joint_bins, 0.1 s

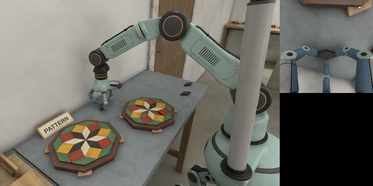R joints -29 40 74 -5 57 -67, 511 292 20, 0 1 -100, -14 99 0, 52, tips 0 -34 136, 29 17 135, -30 17 135. Torso joints 216. Base. Camera -164 699 525, 62 -61 -49, -69 -72 3

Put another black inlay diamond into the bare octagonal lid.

128 129 128 128 127 128 76 128 130 127 126 127 127 130 127 127 128 128 128 128
